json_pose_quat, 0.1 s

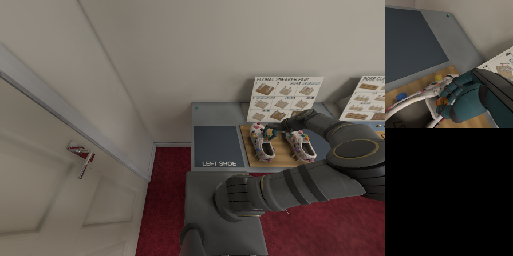R 354 -247 936, -28 0 -96, 89 36 -26, 9, tips 13 28 104, 20 51 105, 5 49 104. Base. Head 0 56. Camera 10 158 1537, 56 0 -83, 0 -100 0
{"arm": {"position": [0.354, -0.247, 0.936], "rotation": [0.116, -0.559, -0.817, 0.082], "gripper": 0.009, "thumb": [0.013, 0.028, 0.104], "index": [0.020, 0.051, 0.105], "middle": [0.005, 0.049, 0.104]}, "base": [0.000, 0.000, 0.000], "head": [0.000, 0.978]}

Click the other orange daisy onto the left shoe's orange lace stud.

{"arm": {"position": [0.353, -0.247, 0.929], "rotation": [0.116, -0.561, -0.815, 0.084], "gripper": 0.000, "thumb": [0.015, 0.048, 0.096], "index": [0.018, 0.041, 0.102], "middle": [0.004, 0.041, 0.101]}}
